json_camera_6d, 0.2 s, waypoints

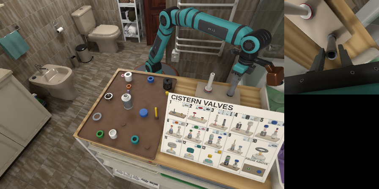R 495 -73 802, 11 66 74, 78 -52 35, 34. Base. Camera 737, -11 -66 -74
{"arm": {"position": [0.495, -0.073, 0.802], "rotation": [-0.619, -0.541, 0.569, 0.778, -0.523, 0.349], "gripper": 0.034}, "base": [0.000, 0.000, 0.000]}

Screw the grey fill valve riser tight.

{"arm": {"position": [0.495, -0.073, 0.802], "rotation": [-0.953, -0.145, 0.265, 0.282, -0.738, 0.613], "gripper": 0.034}, "base": [0.000, 0.000, 0.000]}
